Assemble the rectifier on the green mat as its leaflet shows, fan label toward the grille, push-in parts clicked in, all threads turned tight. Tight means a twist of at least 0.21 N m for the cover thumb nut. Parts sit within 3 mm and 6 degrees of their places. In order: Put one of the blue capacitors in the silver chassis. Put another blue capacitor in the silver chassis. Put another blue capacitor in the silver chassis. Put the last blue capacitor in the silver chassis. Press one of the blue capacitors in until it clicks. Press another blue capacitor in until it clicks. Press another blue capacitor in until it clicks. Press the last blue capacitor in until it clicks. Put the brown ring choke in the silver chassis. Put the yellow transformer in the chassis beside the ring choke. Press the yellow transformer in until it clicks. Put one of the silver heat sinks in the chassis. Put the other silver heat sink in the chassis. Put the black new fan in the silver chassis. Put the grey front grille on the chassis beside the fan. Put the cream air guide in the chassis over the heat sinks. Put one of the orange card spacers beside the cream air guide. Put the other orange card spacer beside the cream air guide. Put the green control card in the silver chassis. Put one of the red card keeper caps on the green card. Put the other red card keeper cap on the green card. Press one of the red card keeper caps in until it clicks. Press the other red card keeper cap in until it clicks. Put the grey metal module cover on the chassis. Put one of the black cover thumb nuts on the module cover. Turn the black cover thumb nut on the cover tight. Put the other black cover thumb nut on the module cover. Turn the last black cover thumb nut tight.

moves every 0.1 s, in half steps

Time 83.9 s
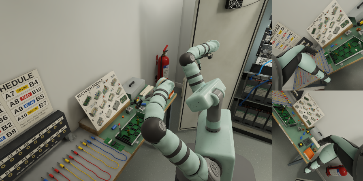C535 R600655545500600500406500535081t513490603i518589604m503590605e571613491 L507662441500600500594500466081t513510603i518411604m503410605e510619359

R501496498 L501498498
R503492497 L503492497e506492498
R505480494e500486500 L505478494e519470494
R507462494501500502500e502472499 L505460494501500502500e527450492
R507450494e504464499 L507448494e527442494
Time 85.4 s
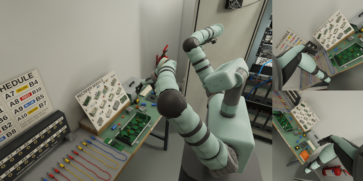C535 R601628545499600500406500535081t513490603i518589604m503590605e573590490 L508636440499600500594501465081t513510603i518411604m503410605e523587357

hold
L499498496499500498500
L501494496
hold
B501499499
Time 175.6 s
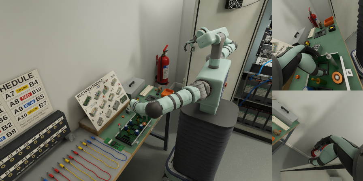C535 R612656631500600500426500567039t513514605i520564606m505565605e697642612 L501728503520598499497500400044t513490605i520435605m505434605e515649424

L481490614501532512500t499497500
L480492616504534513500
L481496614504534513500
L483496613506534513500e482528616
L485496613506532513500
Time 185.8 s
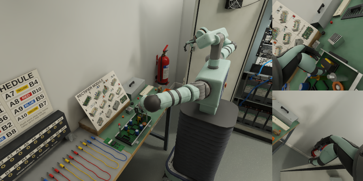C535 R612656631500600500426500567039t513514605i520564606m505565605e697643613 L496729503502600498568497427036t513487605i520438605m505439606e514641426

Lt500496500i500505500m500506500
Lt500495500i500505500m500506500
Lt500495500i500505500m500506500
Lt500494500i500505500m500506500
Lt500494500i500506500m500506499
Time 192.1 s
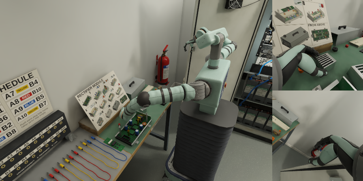C535 R612656631500600500426500567039t513514605i520564606m505565605e697642612 L474740524545571555577500436044t512492605i520436605m505436605e506655452

Lt500501500i500499500m500505500
Lt501500500i500501500m500501500
Lt501487499i499508499m500506498
Lt502473495i499514497m500511496
Lt503464491i498517496m500515494
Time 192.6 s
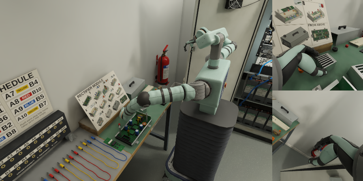C535 R612656631500600500426500567039t513514605i520564606m505565605e697642612 L474740524545571555577500436040t513490605i520438605m505439605e506655452

Lt503466491
Lt503465490i498519495m499518494
hold
hold
L503466497493500504500
L504434493484500511500
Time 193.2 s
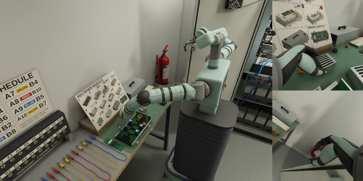C535 R612656631500600500426500567039t513514605i520564606m505565605e697642612 L474736523543574552577500436038t512490605i520438605m505439605e506652452

L508408483467500522500
L511396472451500531500
L514414456447500534500
L512442449450498535500e531400506
L513464438447498534500e525446478
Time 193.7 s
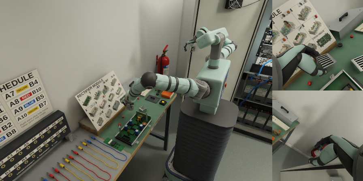C535 R612656632500600500426500567039t513514605i520564606m505565605e697642612 L476716512516598514579496439038t512490605i520438605m505439605e511621449

L520482425439500534500e517480460
L524494418435502535500e509500466
L522498417436500539500e502510477
L520502413436500539500e495522489
L521506406436500539500e490534493
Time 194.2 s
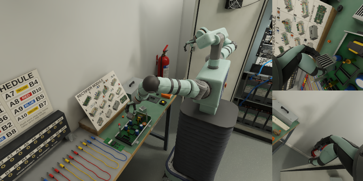C535 R612656631500600500426500567039t513514605i520564606m505565605e697642613 L480716488483589457582489444038t512490605i520438605m505439606e514621440

L518526418446500535500e481554499
L512556442460500526500e473578514
L509568466473500516500e474582518
L504558484e486566510
L503536495e493536510
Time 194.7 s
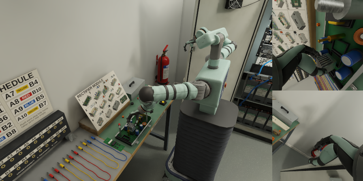C535 R612656631500600500426500567039t513514605i520564606m505565605e697642613 L482730476470570436584488447038t512490605i520438605m505439606e508639442

L504514499
hold
hold
hold
L499500498
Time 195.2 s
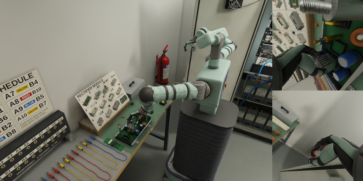C535 R612656631500600500426500567039t513514605i520564606m505565605e697642613 L482731476470570436584488447038t512490605i520438605m505439606e508640443

L498504499498498499500
L500506500
L500504500
L502504499
L501506498
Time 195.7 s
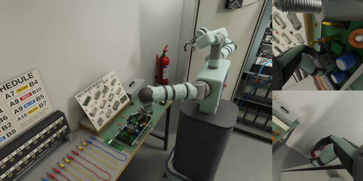C535 R612656631500600500426500567039t513514605i520564606m505565605e697642613 L482733476471570435584487448038t512490605i520438605m505439606e507642444

L501508498
L501510498
L502506499
L502502499
hold
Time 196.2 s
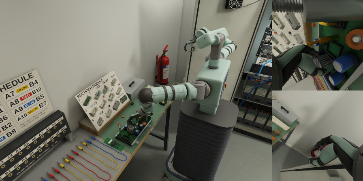C535 R612656631500600500426500567039t513514605i520564606m505565605e697642613 L482735476470570435584487448038t512490605i520438605m505440606e507643445

hold
Lt503472494i499514497m499513495
Lt501490499i500505499m500505499
Lt500501500i500499500m500499500
Lt500501500i500498500
Lt500501500i500498500m500498500
Lt501501500i500498500m500498500
Lt501503500i500495500m500493500
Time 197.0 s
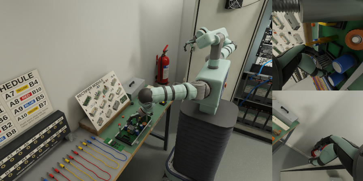C535 R612656631500600500426500567039t513514605i520564606m505565605e697642613 L482735476471570435584487448044t512493605i520436605m505437606e507644445

Lt501506500i500491500m500489500
Lt500503500
Lt500500499m501490500
L500494500t500498500m501491500
L506474513500502500500m501490500
